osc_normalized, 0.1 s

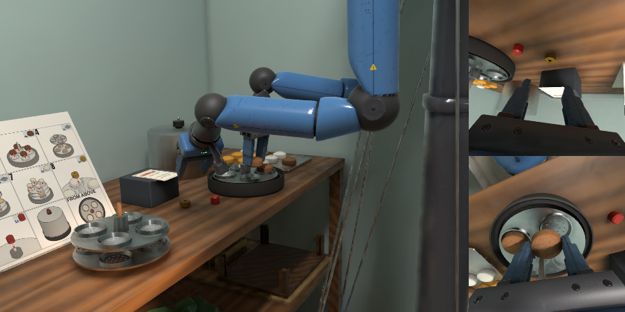R 374 -124 95, 16 -8 -98, 41 91 -1, 48. L 475 103 118, 45 -54 -71, 76 65 0, 52. Base. Camera 55 1144 398, 28 -94 -22, -96 -28 -4

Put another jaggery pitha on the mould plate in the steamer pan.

[0.014, 0.030, -0.012, 0.003, 0.004, -0.008, 0.10, 0.000, 0.000, 0.000, 0.000, 0.000, 0.000, -0.11, 0.000, 0.000, 0.000]
